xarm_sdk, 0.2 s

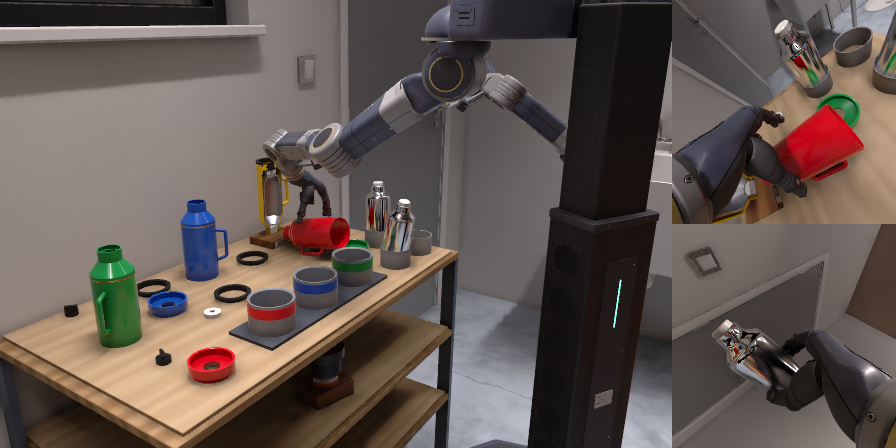R 511 -135 447, 79 -41 -46, 56 17 81, 63, tips 16 11 125, 24 90 126, 7 89 125, -11 43 56, -22 42 51. L 596 303 111, -5 3 -100, -46 89 5, 96, tips 15 12 123, 23 -106 124, 6 -107 125, -10 -40 66, -21 -39 59. Base. Camera -903 899 615, 87 -39 -31, -41 -91 -1
right.set_servo_cartesian([511.2, -135.0, 447.4, 119.5, 21.4, 74.2])
right.set_gripper_position(560)
right.move_thumb(16.4, 11.0, 124.6)
right.move_index(23.9, 89.6, 125.6)
right.move_middle(7.0, 89.0, 125.3)
right.move_ring(-10.5, 43.0, 55.8)
right.move_little(-22.1, 42.0, 51.1)
left.set_servo_cartesian([595.7, 302.5, 110.6, 177.0, -1.5, -152.5])
left.set_gripper_position(850)
left.move_thumb(14.9, 12.1, 123.0)
left.move_index(23.3, -106.2, 124.1)
left.move_middle(5.9, -106.6, 125.4)
left.move_ring(-9.6, -40.3, 65.6)
left.move_little(-21.3, -38.9, 59.2)
base.move(0.0, 0.0, 0.0)

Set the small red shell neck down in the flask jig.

right.set_servo_cartesian([511.3, -134.9, 447.7, 119.4, 21.3, 74.2])
right.set_gripper_position(427)
right.move_thumb(20.2, 62.2, 106.4)
right.move_index(21.4, 61.4, 122.6)
right.move_middle(6.2, 62.0, 119.3)
right.move_ring(-10.7, 43.3, 55.5)
right.move_little(-21.4, 41.1, 50.7)
left.set_servo_cartesian([591.2, 301.3, 88.5, 177.0, -1.5, -152.5])
left.move_thumb(15.0, 12.4, 122.4)
left.move_index(23.2, -106.2, 124.3)
left.move_middle(5.8, -106.8, 125.4)
left.move_ring(-9.6, -40.2, 65.6)
left.move_little(-21.2, -39.1, 58.9)
base.move(-0.1, -0.3, 0.0)
